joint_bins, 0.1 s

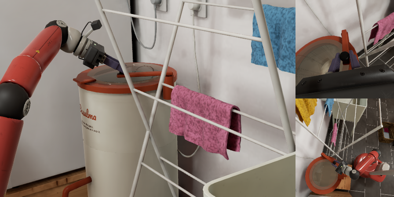R joints -25 19 53 65 -70 83 69, 474 398 854, 85 -1 -53, 0 -100 1, 28. Torso joints 72. Camera 402 -1091 1215, 9 95 -30, 99 -11 -4

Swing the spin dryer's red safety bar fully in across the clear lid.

119 136 127 116 124 128 121 61 128
